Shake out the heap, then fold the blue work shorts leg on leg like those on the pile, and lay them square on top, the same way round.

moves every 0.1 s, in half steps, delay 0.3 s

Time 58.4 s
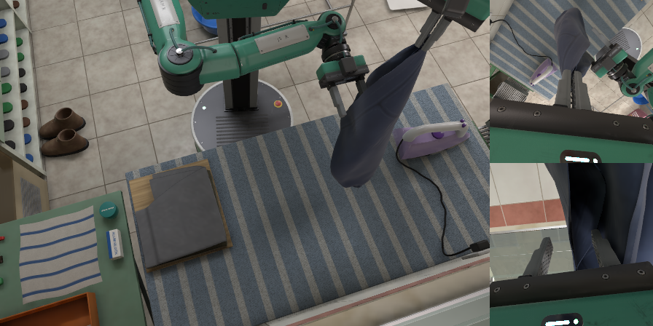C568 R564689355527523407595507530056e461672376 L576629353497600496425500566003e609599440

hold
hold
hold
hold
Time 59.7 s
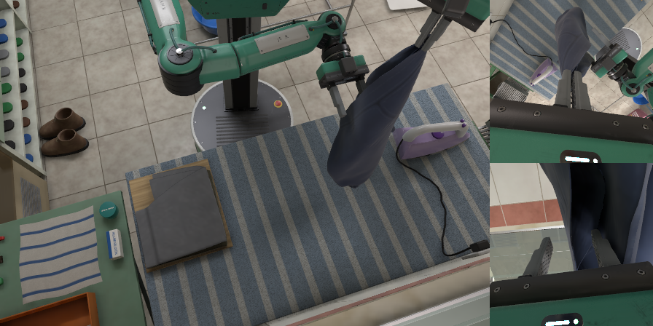C568 R564689355527523407595507530056e461672376 L576629353497600496425500566003e609599440

hold
hold
hold
hold
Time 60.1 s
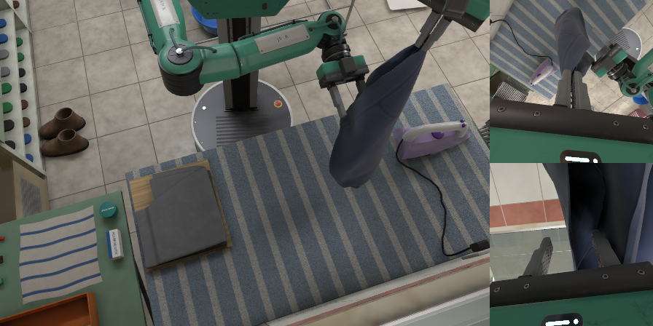C568 R564689355527523407595507530056e461672376 L576629353497600496425500566003e609599440

hold
hold
hold
hold
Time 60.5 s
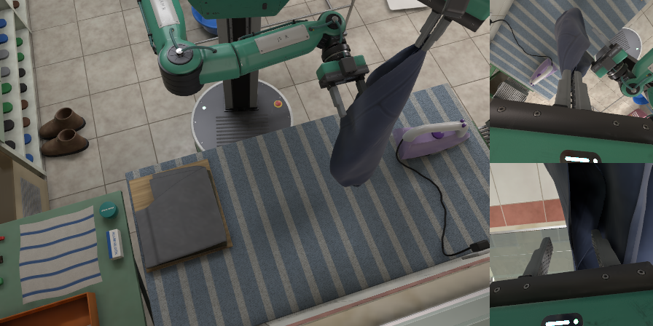C568 R564689355527523407595507530056e461672376 L576629353497600496425500566003e609599440

hold
hold
hold
hold
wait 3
